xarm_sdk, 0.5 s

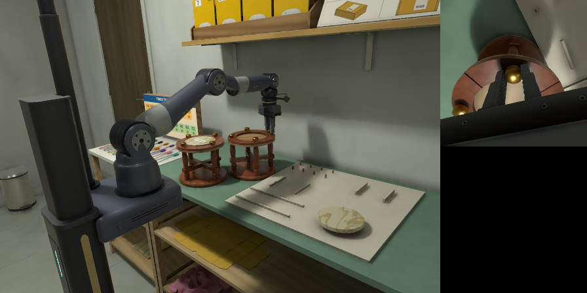R 737 -20 198, 0 0 -100, -25 -97 0, 25. Base. Camera -380 -884 583, 64 70 -31, 72 -69 -7
arm.set_servo_cartesian([736.6, -19.6, 198.2, -179.9, 0.2, -14.4])
arm.set_gripper_position(191)
base.move(0.0, 0.0, 0.0)

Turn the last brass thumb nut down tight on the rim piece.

arm.set_servo_cartesian([737.2, -20.6, 198.3, -180.0, -0.3, -82.7])
arm.set_gripper_position(0)
base.move(0.0, -0.1, 0.0)
